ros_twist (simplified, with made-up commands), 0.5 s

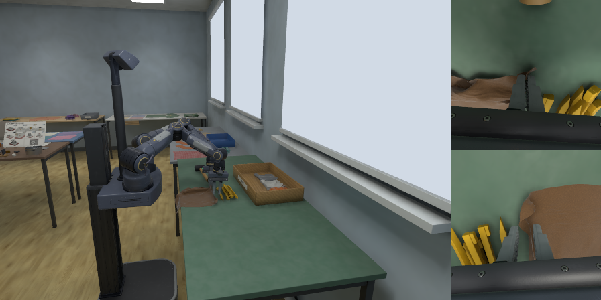R 491 -139 61, -10 0 -99, -99 -1 10, 20. L 485 77 21, -9 -34 -94, 99 1 -10, 2. Base. Camera 260 -1587 688, 19 95 -25, 98 -19 0

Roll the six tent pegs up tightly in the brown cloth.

right_twist: {linear: {x: 0.016, y: 0.023, z: 0.018}, angular: {x: 0.01, y: -0.05, z: 0.01}}
right_gripper: {position: 0.024}
left_twist: {linear: {x: 0.000, y: 0.000, z: 0.000}, angular: {x: 0.00, y: 0.00, z: 0.00}}
left_gripper: {position: 0.000}
cmd_vel: {linear: {x: 0.000, y: 0.000}, angular: {z: 0.000}}
